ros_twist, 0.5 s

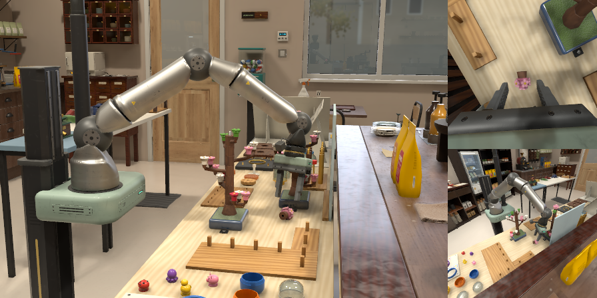R 623 112 78, -11 -25 -96, -92 39 1, 55. Camera 740 -1422 526, -20 96 -19, 98 20 0

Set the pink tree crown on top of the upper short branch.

twist: {linear: {x: 0.000, y: 0.002, z: -0.067}, angular: {x: -0.04, y: 0.00, z: 0.00}}
gripper: {position: 0.055}
